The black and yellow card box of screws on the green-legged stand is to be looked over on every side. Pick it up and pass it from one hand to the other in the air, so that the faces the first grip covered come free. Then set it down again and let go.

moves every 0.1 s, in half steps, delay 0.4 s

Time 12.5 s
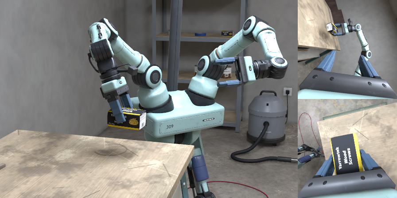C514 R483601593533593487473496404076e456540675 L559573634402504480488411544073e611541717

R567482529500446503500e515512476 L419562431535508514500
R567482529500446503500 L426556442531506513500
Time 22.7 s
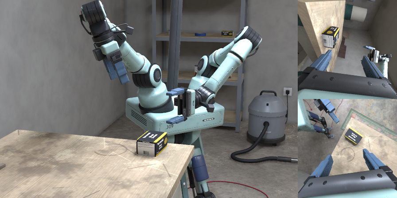C514 R476571602531594510540496409094e464544666 L518602630438500422500400500094e600550703

L500498500
hold
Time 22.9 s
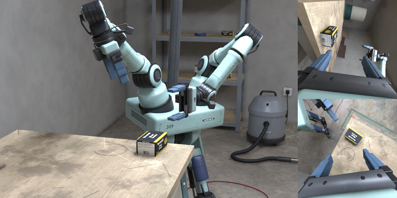C514 R476571602531594510540496409094e464544666 L519600631438500422500400500094e601548705

hold
hold
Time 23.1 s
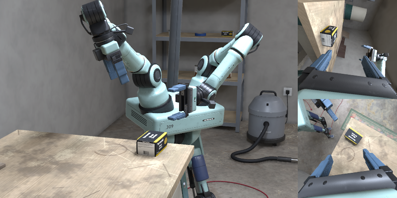C514 R476571602531594510540496409094e464544666 L519600631438500422500400500094e601548705

hold
hold
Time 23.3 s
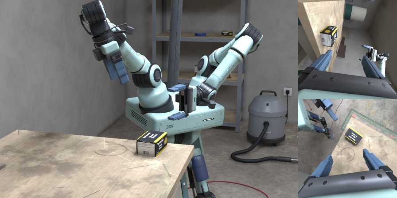C514 R476571602531594510540496409094e464543666 L519600631438500422500400500094e601548705

hold
hold
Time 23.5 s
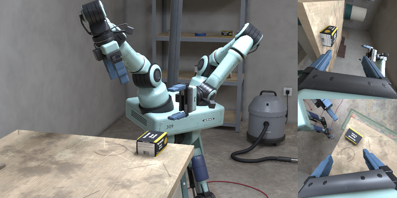C514 R476571602531594510540496409094e464543666 L519600631438500422500400500094e601547705

hold
